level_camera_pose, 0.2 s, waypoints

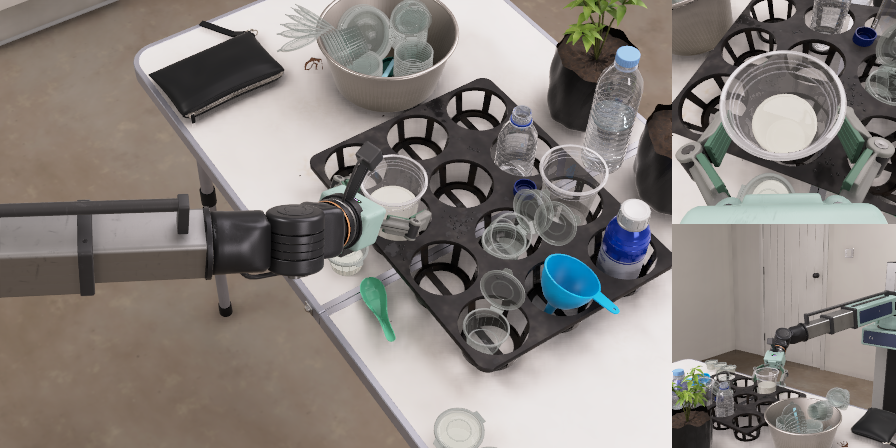R 59 1099 938, 53 50 69, 79 0 -61, 96. Camera 1173, -1 77 63, 100 1 0
R515775484553550569579500439096

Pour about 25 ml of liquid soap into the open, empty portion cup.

R516776487
